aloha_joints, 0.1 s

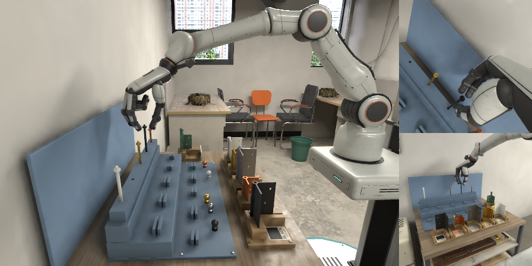R joints 3 33 71 11 46 -48, 828 38 162, 6 2 -100, 94 34 6, 26, tips 21 43 176, 33 90 178, 9 90 178, -14 57 94, -31 56 85. Torso joints 485. Base. Camera 675 801 359, -3 -96 -29, -100 4 0
[0.051, 0.583, 1.240, 0.194, 0.804, -0.838, 0.19, 0.021, 0.043, 0.176, 0.033, 0.090, 0.178, 0.009, 0.090, 0.178, -0.014, 0.057, 0.094, -0.031, 0.056, 0.085, 0.485, 0.000, 0.000, 0.000]

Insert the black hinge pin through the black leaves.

[0.049, 0.581, 1.249, 0.194, 0.791, -0.830, 0.19, 0.021, 0.042, 0.176, 0.033, 0.090, 0.178, 0.009, 0.090, 0.178, -0.014, 0.057, 0.094, -0.030, 0.056, 0.085, 0.485, 0.000, 0.000, 0.000]
